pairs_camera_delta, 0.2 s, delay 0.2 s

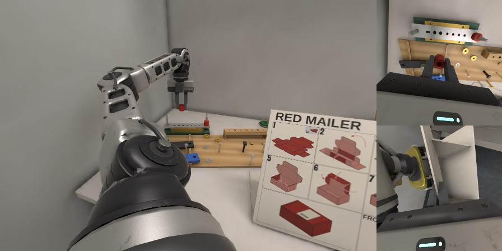R 225 270 -11, -54 62 57, 83 31 45, 3. L -30 -89 654, 1 88 48, 99 6 -13, 24. Base. Head 74 29. Camera 406, 0 -88 -48

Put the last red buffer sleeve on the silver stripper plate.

R: position x=+0 y=-1 z=-1 rotation rx=-0.1 ry=-0.2 rz=+0.3 grip=-3 | L: position x=-57 y=-18 z=+29 rotation rx=+0.2 ry=+15.2 rz=+8.6 grip=-24 | base forward=+0 left=+0 turn_left=+0.0
